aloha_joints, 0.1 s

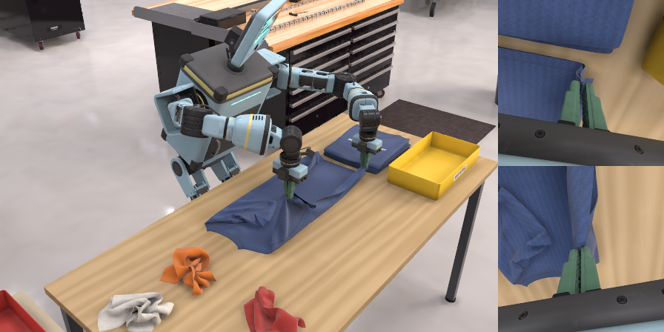R joints 138 34 -118 79 -68 81 -52, 587 -249 178, -2 0 -100, 100 0 -2, 3. L joints 107 40 -86 83 84 -88 -47, 576 257 65, -1 0 -100, 100 0 -1, 6. Torso joints 418. Base. Camera 1483 -1376 1138, -60 62 -51, 73 68 -2
[1.867, 0.696, -1.509, 1.442, 1.465, -1.530, -0.822, 0.06, 2.407, 0.590, -2.054, 1.372, -1.189, 1.414, -0.906, 0.03, 0.418, 0.000, 0.000, 0.000]

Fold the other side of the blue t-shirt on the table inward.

[1.868, 0.661, -1.504, 1.366, 1.462, -1.530, -0.863, 0.07, 2.384, 0.553, -2.044, 1.290, -1.185, 1.425, -0.945, 0.04, 0.418, -0.013, 0.000, 0.000]
